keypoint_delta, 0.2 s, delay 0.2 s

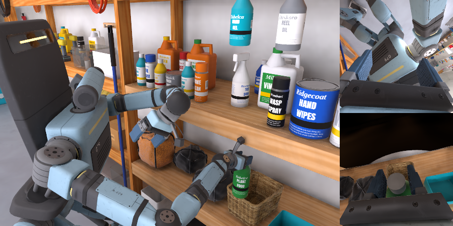R 328 642 1035, 75 25 61, 63 0 -78, 45. L -92 416 801, -66 75 1, -62 -54 -57, 94. Camera 1597, -1 37 93, 100 2 0

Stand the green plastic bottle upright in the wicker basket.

R551511549505500493493500509 L499500500
